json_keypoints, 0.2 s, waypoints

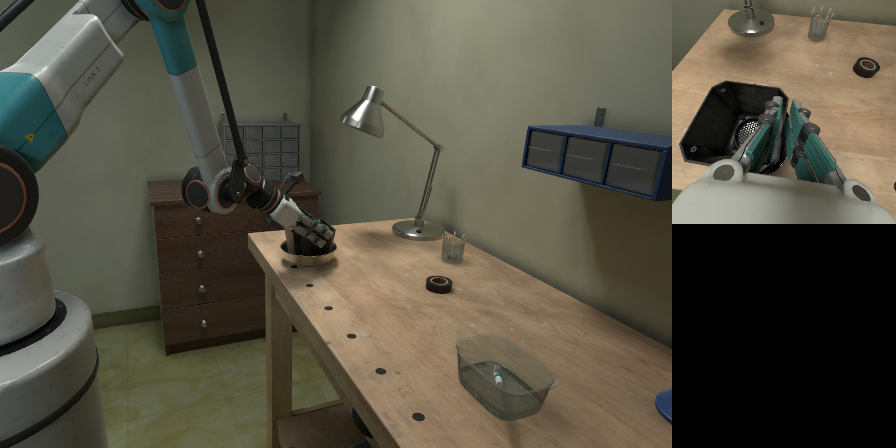R 745 -147 92, 63 -49 -61, -70 -70 -16, 13. Camera -295 -606 480, 89 35 -30, 38 -92 4
{"arm": {"points": [670.0, -88.7, 164.4, 757.0, -135.6, 94.3, 733.7, -159.0, 88.9]}}

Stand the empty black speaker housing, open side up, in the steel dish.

{"arm": {"points": [670.1, -89.2, 164.0, 763.9, -129.3, 95.5, 727.3, -166.0, 87.0]}}
